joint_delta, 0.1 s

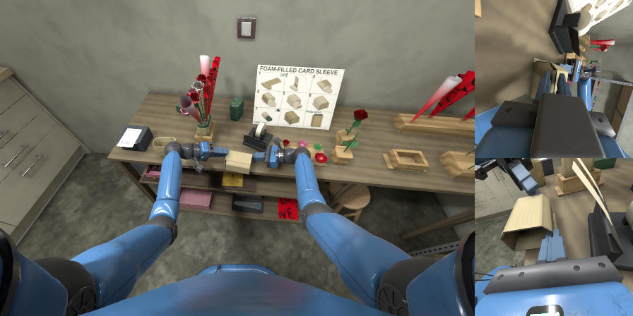R joints 7 28 51 72 -80 82, 631 -72 26, 22 92 -34, 97 -23 0, 2. L joints 4 21 73 64 -80 -5, 625 60 68, 28 -87 -41, -11 -46 88, 17. Torso joints 638. Base. Head 0 54. Camera 103 0 754, 58 0 -81, 0 -100 0

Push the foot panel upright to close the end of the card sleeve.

R497497506494505505498 L490496504501508504499 B500500500 E499500
